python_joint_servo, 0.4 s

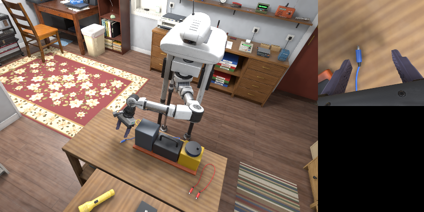R joints -31 99 82 111 98 81 123, 733 -236 919, 37 -17 -91, -43 -90 0, 72. Torso joints 548. Base. Camera 1344 147 1807, -71 -19 -68, -34 94 9
arm.servo_j([-0.539, 1.735, 1.432, 1.940, 1.717, 1.406, 2.146])
arm.gripper.move(0.072)
torso.move(0.548)
base.move(0.000, 0.000, 0.000)

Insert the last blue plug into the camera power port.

arm.servo_j([-0.539, 1.730, 1.441, 1.941, 1.727, 1.399, 2.143])
